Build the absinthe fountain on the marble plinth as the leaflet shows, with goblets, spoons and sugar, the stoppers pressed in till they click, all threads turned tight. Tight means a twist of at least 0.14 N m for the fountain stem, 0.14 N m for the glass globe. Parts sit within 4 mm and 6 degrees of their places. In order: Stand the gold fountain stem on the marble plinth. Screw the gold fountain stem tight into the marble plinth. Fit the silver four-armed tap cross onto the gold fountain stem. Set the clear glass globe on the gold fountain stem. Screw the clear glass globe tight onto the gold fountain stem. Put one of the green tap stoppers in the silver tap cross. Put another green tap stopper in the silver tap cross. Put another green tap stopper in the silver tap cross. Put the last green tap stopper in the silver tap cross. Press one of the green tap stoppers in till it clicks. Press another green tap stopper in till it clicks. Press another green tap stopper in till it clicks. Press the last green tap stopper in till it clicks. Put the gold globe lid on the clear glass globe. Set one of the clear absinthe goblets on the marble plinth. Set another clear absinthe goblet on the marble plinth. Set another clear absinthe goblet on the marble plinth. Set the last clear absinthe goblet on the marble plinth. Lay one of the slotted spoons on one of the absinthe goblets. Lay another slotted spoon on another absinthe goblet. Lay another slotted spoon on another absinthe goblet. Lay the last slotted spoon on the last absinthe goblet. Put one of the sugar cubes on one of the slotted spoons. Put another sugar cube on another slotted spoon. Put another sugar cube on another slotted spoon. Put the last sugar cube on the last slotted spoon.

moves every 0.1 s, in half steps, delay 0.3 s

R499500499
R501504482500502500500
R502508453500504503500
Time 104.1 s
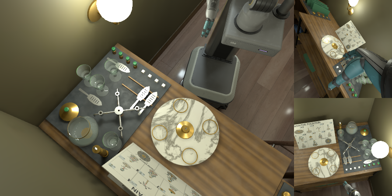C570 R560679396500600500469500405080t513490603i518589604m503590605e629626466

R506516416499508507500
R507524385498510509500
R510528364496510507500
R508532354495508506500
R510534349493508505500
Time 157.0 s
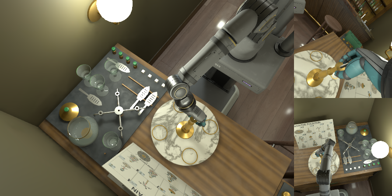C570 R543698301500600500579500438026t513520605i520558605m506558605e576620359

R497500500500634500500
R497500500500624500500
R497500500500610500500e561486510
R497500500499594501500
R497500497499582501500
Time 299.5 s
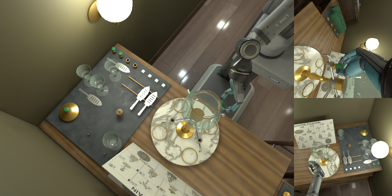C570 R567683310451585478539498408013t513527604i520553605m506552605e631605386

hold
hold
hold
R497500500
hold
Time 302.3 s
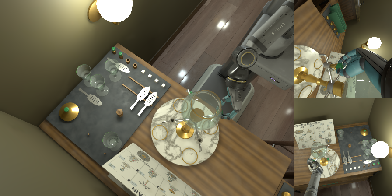C570 R565685304453585479539499408013t513527604i521553605m505552605e627606381

hold
R499512499
R498522496t501512496i498494498m500494497
R498522496t500504499i499498499m500498499
Rt500499500i500501500m500501500
Rt500499500i501501500m500501500
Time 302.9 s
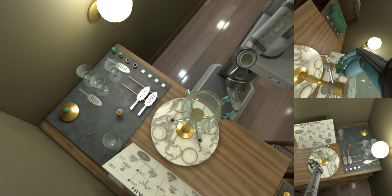C570 R565686304453585479539499408013t513527604i521553605m505552605e626606381

Rt500499500i501502500m500502500
Rt500498500i500503500m500502500
Rt500494500i500505500m500505500
Rt500495500i499503500
hold
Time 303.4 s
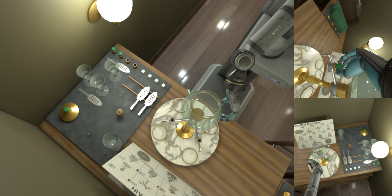C570 R565689304453585479539499408017t513524605i521555605m505554605e625607380

hold
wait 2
R517480508
R532462521500502500500
R533450547501506499500
R518454573503510497500t500498500i500502500m500503500
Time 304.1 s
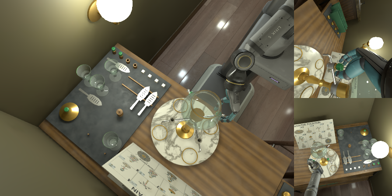C570 R565689304453585479539499408027t512519605i520559605m505559605e625607380

R482476594503516494500t500494500i500507500m500507500
R449498607504522493500
R426520614503528494500
R418530614501532496500
R416538616500534497500
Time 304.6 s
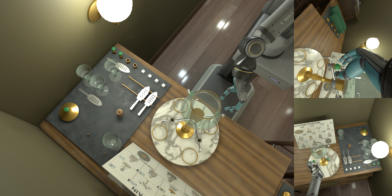C570 R569681314452586481535499406031t512517605i521561605m505562605e634604389

R415544615499536499500
R416548613500538500500
R416552613499540501500
R418554612500544503500
R419558610499546504500
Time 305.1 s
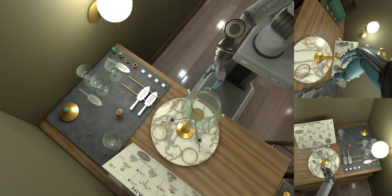C570 R554687337453588491514498401039t512514605i521566605m505566605e632605390

R422562610500546506500
R423564609500548506500
R426566608500550506500
R429568608503550506500
R432572608503550506500
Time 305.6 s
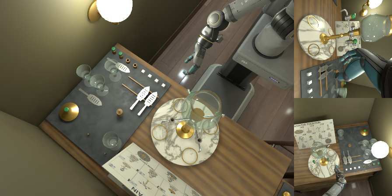C570 R539697358451587503488497401040t512514605i521566605m505566605e622607387

R433574609506552505500
R434578608506552505500
R437578608507552504500
R440578605507548504500
R443576602507546504500
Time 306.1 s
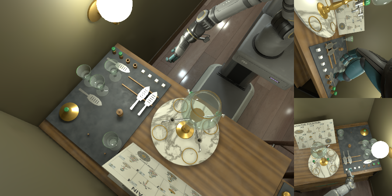C570 R523712383453585523452497412040t512514605i521566605m505566605e607613385

R452566586506538503500
R464552567506530503500
R477532541
R488516519
R495506506500504500500
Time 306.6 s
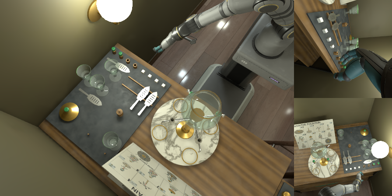C570 R513726403461583540428499431040t512514605i521566605m505566605e591626382

hold
hold
hold
B503497500
B511491500
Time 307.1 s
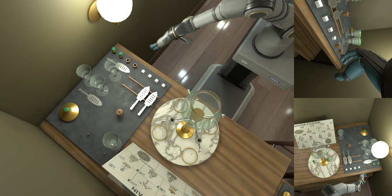C570 R509731410465582545421500439040t512514605i521566605m505566605e588631381

B522481500
B532472500
B539465500
B543462500
B544462500
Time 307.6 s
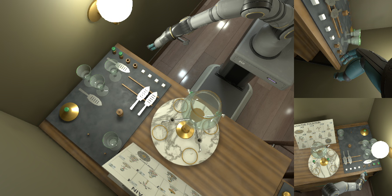C570 R504731409464582545421500439040t512514605i521566605m505566605e582631380

B541464501
B535469501
B525477500
B514488500
hold
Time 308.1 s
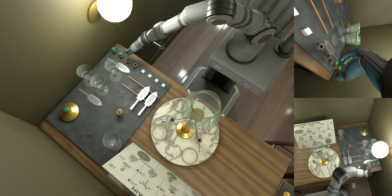C570 R474732402465582545421500439040t512514605i521566605m505566605e553631374

hold
hold
hold
hold
hold
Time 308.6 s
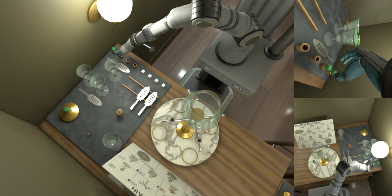C570 R465731400465582545421500438040t512514605i521566605m505566605e543631372

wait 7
R501500499
hold
hold
hold
R494516500
R487534502
R483546504
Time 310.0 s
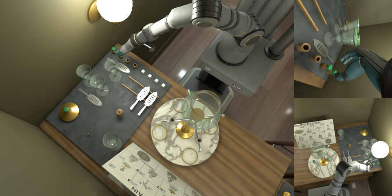C570 R465731400465582545421500438040t512514605i521566605m505566605e543631372

R482546505
R486542506
R489536509
R489534509
R491530510
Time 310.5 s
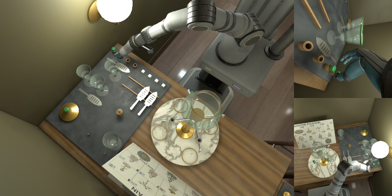C570 R463737401465582545421500439040t512514605i521566605m505566605e540636372

R493522507
hold
hold
Rt500505500i499497500m500497500
Rt500507500i499495500m500495500
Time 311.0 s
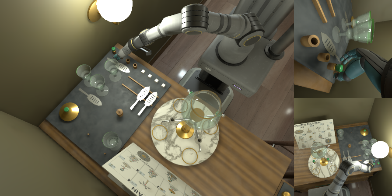C570 R461744403465582545421500438040t512514605i521566605m505566605e536642373

Ri500495500m500495500
Rt500505500i500495500m500495500
Rt500505500i500496500m500495500
Rt500505500i500496500m500495500
Rt500505500i500496500m500495500
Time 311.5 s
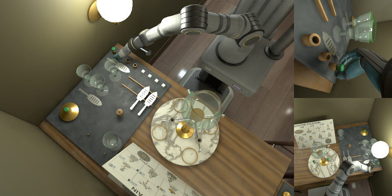C570 R461745403465582545421500438030t512519605i520562605m505562605e536643373

Rt500504500i500496500m500495500
Rt500500499i500496500m500495500
Rt500499500i500496500m500499500
Ri500495500
Rt500502500i500499500m500499500
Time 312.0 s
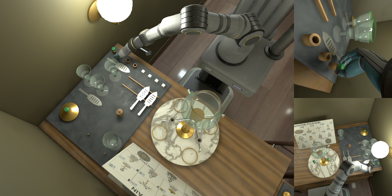C570 R461745403465582545421500438017t512525605i520555605m505554606e536643373

Rt501509497i500498499m500495498
Rt502514496i499497498m500493497
Rt501513496i499496498
Rt501511497i499494498m500494498
hold
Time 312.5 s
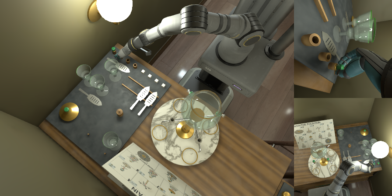C570 R461745403465582545421500438016t512524605i520553605m505552606e536643373

hold
R500486500
R500474500
R500462500
R501458499
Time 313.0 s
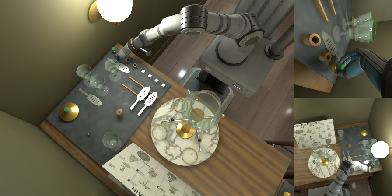C570 R461745403465582545421500438014t513525604i520553605m505552605e536643373

R499454499
R499456499
R500468500
hold
hold
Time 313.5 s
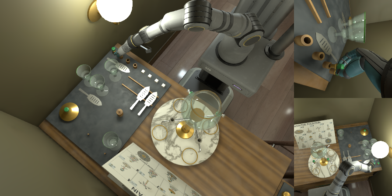C570 R461738403465582545421500438014t513525604i520553605m505552605e539638374

hold
hold
R505476486500504500500
R510448471501510499500
R516418452501516499500
R521398435501520499500
